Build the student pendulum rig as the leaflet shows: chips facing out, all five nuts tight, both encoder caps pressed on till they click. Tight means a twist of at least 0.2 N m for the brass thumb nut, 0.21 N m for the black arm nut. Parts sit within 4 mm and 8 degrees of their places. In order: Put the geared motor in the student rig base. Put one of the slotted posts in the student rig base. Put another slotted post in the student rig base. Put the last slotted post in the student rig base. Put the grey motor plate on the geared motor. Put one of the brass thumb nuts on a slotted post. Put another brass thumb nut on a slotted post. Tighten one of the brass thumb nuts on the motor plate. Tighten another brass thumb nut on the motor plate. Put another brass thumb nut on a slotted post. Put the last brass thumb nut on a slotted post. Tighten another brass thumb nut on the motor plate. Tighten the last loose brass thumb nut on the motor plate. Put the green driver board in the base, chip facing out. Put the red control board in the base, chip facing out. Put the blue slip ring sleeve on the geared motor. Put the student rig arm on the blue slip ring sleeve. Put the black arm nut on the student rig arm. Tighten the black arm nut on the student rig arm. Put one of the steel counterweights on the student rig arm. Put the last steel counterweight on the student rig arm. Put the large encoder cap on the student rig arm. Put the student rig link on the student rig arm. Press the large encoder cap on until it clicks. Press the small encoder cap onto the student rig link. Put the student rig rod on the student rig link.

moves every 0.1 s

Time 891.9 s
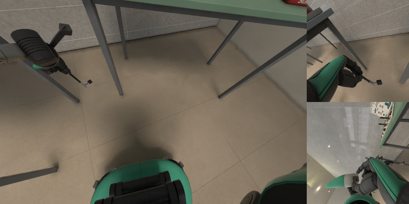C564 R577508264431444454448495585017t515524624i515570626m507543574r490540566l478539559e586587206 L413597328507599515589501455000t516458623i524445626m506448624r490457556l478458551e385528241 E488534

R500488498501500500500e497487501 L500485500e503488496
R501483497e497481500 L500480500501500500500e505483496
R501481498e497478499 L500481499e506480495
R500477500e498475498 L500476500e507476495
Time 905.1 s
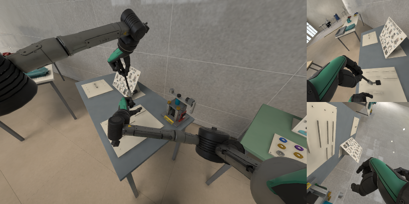C538 R477589353561531573424497565021t515521624i515572626m507544574r490540566l478539559e551581295 L466550367507599515590500457000t516457623i524445625m506449624r490457556l478458551e432518284 E488534

R476509502512501487500
R477508503512501487500
R479508504511501487500
R481507504511502487500
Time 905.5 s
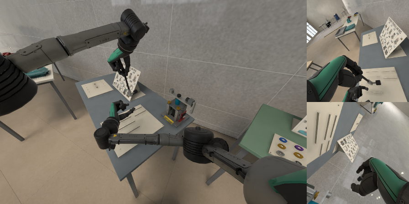C538 R468591355567506574426501567021t515521624i515572626m507544574r490540566l478539559e538579294 L466550367507599515590500457000t516457623i524445625m506449624r490457556l478458551e432518284 E488534

R483505505512502487500
R485504505512501486500
R488503506511501486500
R490502507511501487500
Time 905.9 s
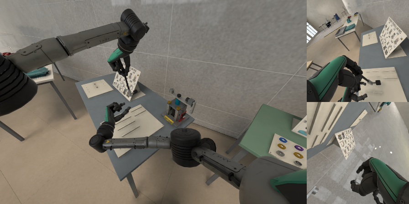C538 R462592357567479571428504569021t515521624i515572626m507544574r490540566l478539559e527577291 L466550367507599515590500457000t516457623i524445625m506449624r490457556l478458551e432518284 E488534

R493500508512501487500
R495498508512501487500
R498497509511502487500e487500491
R501496509511502487500e491503491
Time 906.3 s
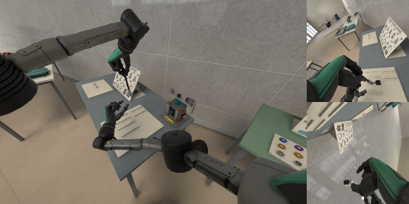C538 R460590360563455563431505572021t515521624i515572626m507544574r490540566l478539559e520576288 L466550367507599515590500457000t516457623i524445625m506449624r490457556l478458551e432518284 E488534

R504496509510501489500e496504494
R505496508507500491500e500502498
R504496506504500495500e502500501
R503496504
